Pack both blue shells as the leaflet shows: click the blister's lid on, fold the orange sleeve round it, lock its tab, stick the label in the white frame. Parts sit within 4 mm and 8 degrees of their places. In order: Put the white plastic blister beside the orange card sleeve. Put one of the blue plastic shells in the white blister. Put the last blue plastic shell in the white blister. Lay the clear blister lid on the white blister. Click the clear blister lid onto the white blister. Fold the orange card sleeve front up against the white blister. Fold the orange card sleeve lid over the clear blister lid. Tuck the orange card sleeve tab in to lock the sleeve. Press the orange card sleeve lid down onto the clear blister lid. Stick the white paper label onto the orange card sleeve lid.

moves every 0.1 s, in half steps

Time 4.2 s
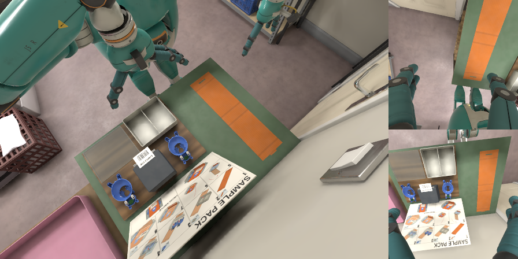C572 R475599308512599494582494557126t500401628i512599631m488599631e402570292 L555628371500600501436500423126t500575645i512426647m488426647e574596439

R580502453482528453500t500507505i500494504m500494504 L510530510500440500500e497480530
R581492449481524449500t500516509i500487508m500487508 L512528509498438500500e499496524
R584484447480522444500t500499499i500501499m500501499e490526490 L512530509498436500500e497504522
R583470449479518438500e490528490 L512530509500438500500e498504520
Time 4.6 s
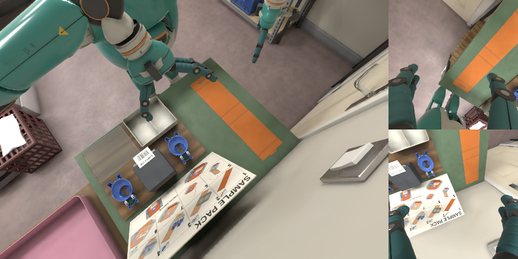C572 R493598297543587477585470544126t500412635i512590637m488590637e401573291 L557635374500600500477500403126t500575645i512426647m488426647e574593445

R584456453478512435500t500490494e490522492 L510530508500438500500
R581440461477504431500 L510530508500438500500
R576428474473496428500 L512530509500438500500
R566416497471484428500 L510530508498438500500
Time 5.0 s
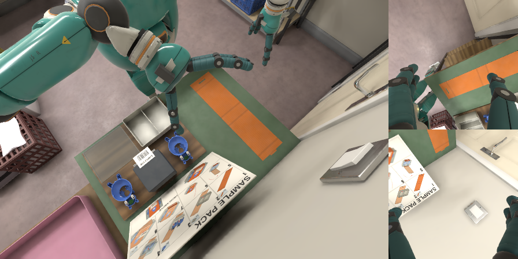C572 R512585289577551463563440549126t500402629i512597632m488597632e399578289 L560641375500600500524500403126t500575645i512426647m488426647e574594448

R556412523471474430500 L510530508500440500500
R541418556467462435500 L510526508500444500500
R523432587464450443500 L508522508500452500500
R502458617464438453500 L503514505500472500500
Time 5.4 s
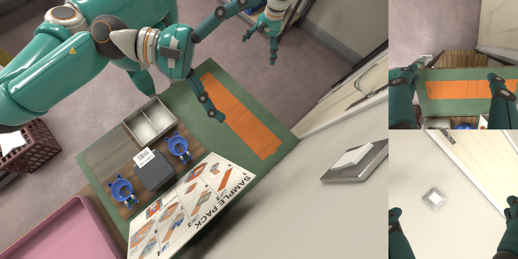C572 R521567300598502481516435574126t500402629i512597632m488597632e397587287 L562647377500600500561500421126t500575645i512426647m488426647e573596451

R485488640460430466500
R466528652457424482500
R449564653454424496500
R439586626457434507500e459430526
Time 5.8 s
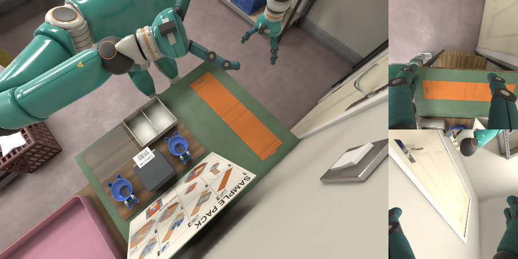C572 R515571333593491536463461584126t500402629i512597632m488597632e391587287 L562648378500600500564500423126t500575645i512426647m488426647e573596451

R437598597461446518500e470438524
R435612580461452526500e483444523
R425632561458454533500
R414646544452456538500
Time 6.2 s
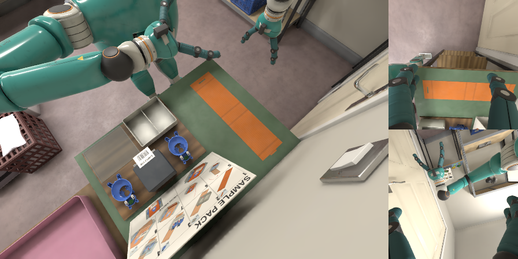C572 R499596351572520566438476575126t500402629i512597632m488597632e385576292 L562648378500600500564500423126t500575645i512426647m488426647e573596451

R407654520449462544500 L500500500
R403658494444470549500
R403648468441478550500
R407628448442484548500e505472513
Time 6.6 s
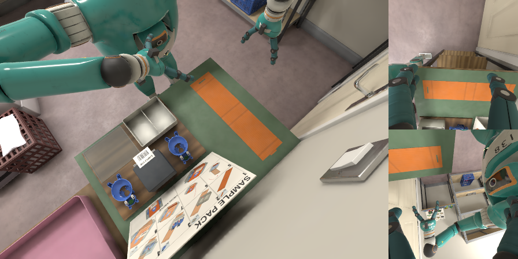C572 R477630351542566563428481567126t500402629i512597632m488597632e384568296 L562648378500600500564500423126t500575645i512426647m488426647e573596451

R414604435445492545500e501488506
R422584427446498539500e498500502
R429564423447500535500e495506497
R434552420450504532500
